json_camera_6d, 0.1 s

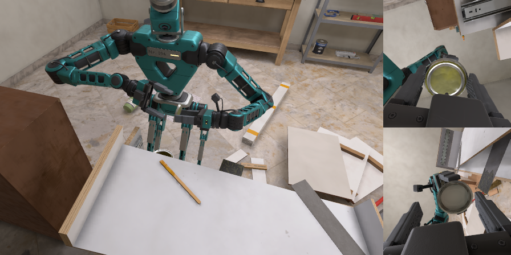R -102 -89 877, 88 45 -15, -36 83 42, 94. L -41 -46 890, -98 -11 19, -22 30 -93, 73. Camera 846, 3 -71 -70
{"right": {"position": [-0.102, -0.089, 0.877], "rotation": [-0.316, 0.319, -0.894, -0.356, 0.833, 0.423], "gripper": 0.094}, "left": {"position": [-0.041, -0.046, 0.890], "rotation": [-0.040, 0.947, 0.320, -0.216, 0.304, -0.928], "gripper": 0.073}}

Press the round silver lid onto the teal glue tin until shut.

{"right": {"position": [-0.102, -0.087, 0.877], "rotation": [-0.317, 0.309, -0.897, -0.354, 0.839, 0.414], "gripper": 0.094}, "left": {"position": [-0.044, -0.056, 0.886], "rotation": [-0.089, 0.921, 0.378, -0.162, 0.361, -0.918], "gripper": 0.063}}
